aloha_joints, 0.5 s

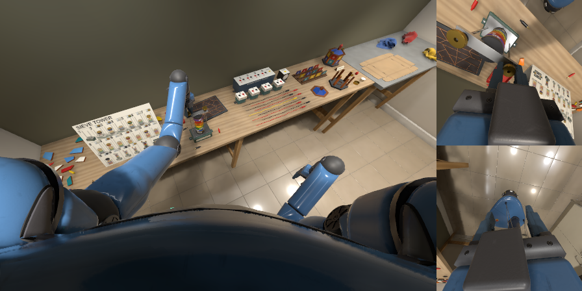R joints 40 -5 118 0 -113 0, 316 -416 168, 0 0 -100, -65 -76 0, 69. L joints -1 41 68 0 -109 -126, 658 204 264, 0 0 -100, -80 60 0, 27. Torso joints 841. Base. Camera 96 3 909, 48 2 -87, 5 -100 0
[-0.020, 0.717, 1.194, 0.000, -1.909, -2.201, 0.29, 0.702, -0.093, 2.068, -0.002, -1.977, -0.002, 0.73, 0.841, 0.000, 0.000, 0.000]

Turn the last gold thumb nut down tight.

[-0.019, 0.715, 1.196, 0.000, -1.908, -2.866, 0.41, 0.703, -0.093, 2.068, -0.002, -1.977, -0.003, 0.73, 0.841, 0.000, 0.000, 0.000]
